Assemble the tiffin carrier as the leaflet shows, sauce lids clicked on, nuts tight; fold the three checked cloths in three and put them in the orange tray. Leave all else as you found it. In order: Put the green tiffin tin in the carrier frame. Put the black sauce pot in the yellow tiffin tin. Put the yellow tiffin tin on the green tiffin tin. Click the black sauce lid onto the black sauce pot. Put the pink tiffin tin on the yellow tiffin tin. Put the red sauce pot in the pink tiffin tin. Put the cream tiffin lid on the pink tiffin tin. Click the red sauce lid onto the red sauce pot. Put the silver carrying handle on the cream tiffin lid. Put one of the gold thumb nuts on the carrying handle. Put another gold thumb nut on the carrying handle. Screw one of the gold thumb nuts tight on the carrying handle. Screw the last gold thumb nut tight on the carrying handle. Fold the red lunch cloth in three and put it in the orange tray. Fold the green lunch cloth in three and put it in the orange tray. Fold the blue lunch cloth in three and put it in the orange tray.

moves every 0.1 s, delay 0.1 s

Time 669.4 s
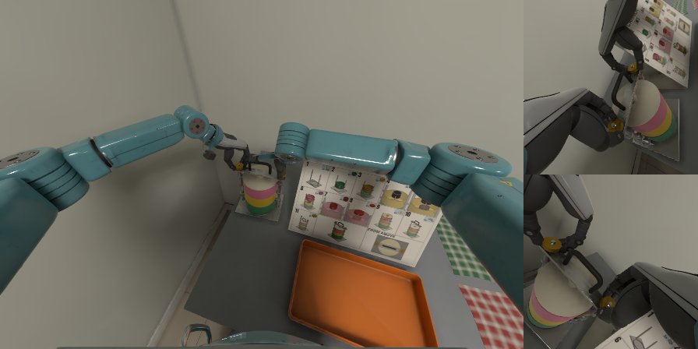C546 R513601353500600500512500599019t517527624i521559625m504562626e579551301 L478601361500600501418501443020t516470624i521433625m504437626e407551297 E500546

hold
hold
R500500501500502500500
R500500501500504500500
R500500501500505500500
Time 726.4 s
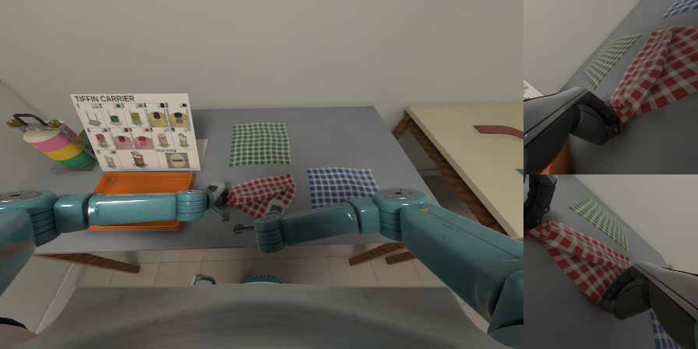C555 R513650304500600501532499595000t515542623i519554624m504554623e577589284 L467650321501600500486500401000t516458623i521446624m504445624e397576277 E500555

R501503500 Lt503477489
Lt503477489i497517492m501505498
L500501501t503485493i495510495m501505498
L500501501t503488494
R500502500 L500502500t500515507i498492504m500496503
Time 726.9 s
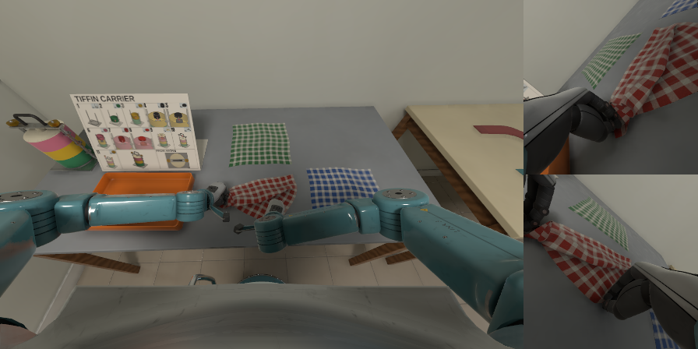C555 R513650304500600501532499595000t513543622i517554624m504553623e577589284 L467651321501600500486500401000t515446618i523453622m504448623e397576277 E500555

R500500500 L500500500t501510506i499497503m500501502
Lt501509506
Lt501507504i499501501m500503501
Lt502505503i499502500m500504500
Lm500505500
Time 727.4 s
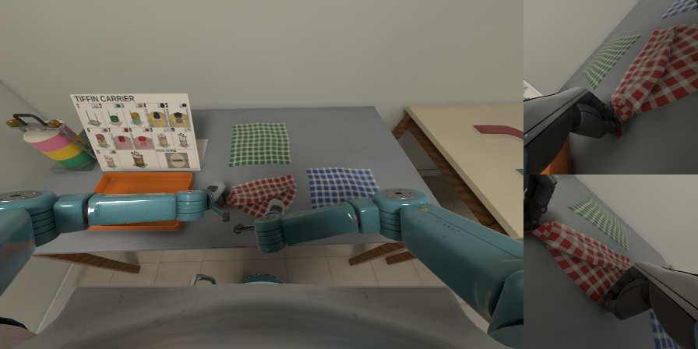C555 R513650304500600500532499595000t513543622i517554624m504553623e577589284 L467650321501600500486500401000t513448622i522451625m504449625e397576277 E500555

L499503500t503497499i499507497m501504498
Lt504485493i498515493m502507496
Lt505477488i497520490m502510494
Lt505478488
hold
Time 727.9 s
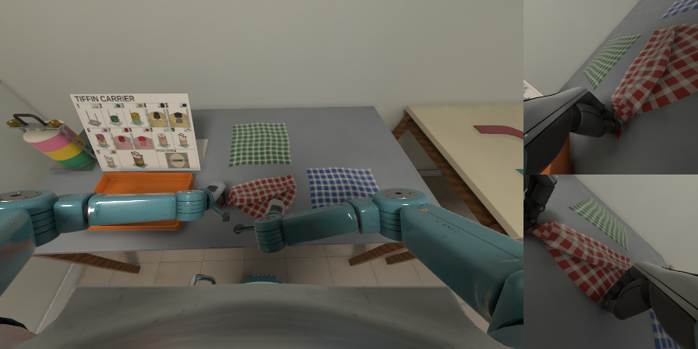C555 R513650304500600500532499595000t513543622i517554624m504553623e577589284 L467650321501600500486500401000t513448622i521452625m505449625e397576277 E500555

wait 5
R501500501
R501498501
R502496500
R503495500
R506496501500499500500
